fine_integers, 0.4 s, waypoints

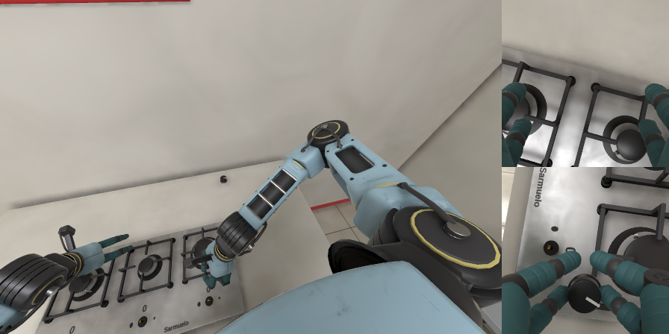R 270 12 107, 5 42 -91, 99 -10 1, 6, tips 19 -11 129, 19 12 129, -19 19 132, -19 -22 131. L 459 270 135, 50 0 -87, 0 -100 0, 102, tips 19 59 131, 19 -59 131, -19 -59 131, -19 59 131. Base. Camera 122 -38 670, 59 -33 -74, -48 -87 0
26960,1162,10683,-20920,-18866,-4699,640,1859,-1104,12917,1857,1156,12894,-1857,1947,13172,-1857,-2154,13139,45935,26954,13452,-30338,33,-8127,10152,1858,5894,13096,1857,-5878,13107,-1857,-5918,13107,-1857,5941,13140,0,0,0

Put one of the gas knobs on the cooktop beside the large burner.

21715,6676,6640,-16539,-22191,-3623,0,1859,-760,12823,1857,553,12635,-1857,345,12572,-1857,-533,12637,45933,27044,13419,-30344,39,-8130,10194,1858,5914,13091,1857,-5889,13108,-1857,-5964,13078,-1857,5933,13147,3,6,1
